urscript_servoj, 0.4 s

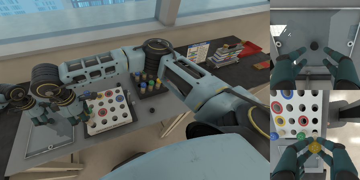R joints 87 4 -87 94 -93 93 97, 377 80 185, 0 0 -100, -99 13 0, 6, tips 19 -11 130, 19 11 130, -19 12 130, -19 -13 130. L joints 96 45 -119 84 -83 65 28, 524 271 68, 0 0 -100, 99 -15 0, 43, tips 19 29 131, 19 -30 131, -19 -30 131, -19 30 131. Torso joints 740. Base. Camera 120 -31 610, 53 -27 -81, -45 -89 0
servoj([1.5171, 0.0622, -1.5253, 1.6349, -1.6262, 1.6187, 1.6973]) # right
rq_move(241) # right
set_thumb([0.019, -0.011, 0.130]) # right
set_index([0.019, 0.011, 0.130]) # right
set_middle([-0.019, 0.012, 0.130]) # right
set_ring([-0.019, -0.013, 0.130]) # right
servoj([1.6679, 0.7893, -2.0838, 1.4730, -1.4500, 1.1337, 0.4936]) # left
rq_move(157) # left
set_thumb([0.019, 0.029, 0.131]) # left
set_index([0.019, -0.030, 0.131]) # left
set_middle([-0.019, -0.030, 0.131]) # left
set_ring([-0.019, 0.030, 0.131]) # left
set_torso([0.740])
set_base([0.000, 0.000, 0.0000])

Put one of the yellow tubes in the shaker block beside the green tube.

servoj([1.4951, 0.0788, -1.5483, 1.6509, -1.6490, 1.5952, 1.6973]) # right
rq_move(255) # right
set_thumb([0.018, -0.003, 0.128]) # right
set_index([0.019, -0.001, 0.125]) # right
set_middle([-0.019, 0.000, 0.125]) # right
set_ring([-0.019, -0.002, 0.126]) # right
rq_move(156) # left
set_thumb([0.019, 0.030, 0.131]) # left
set_ring([-0.019, 0.029, 0.132]) # left
set_base([0.000, 0.000, -0.0002])
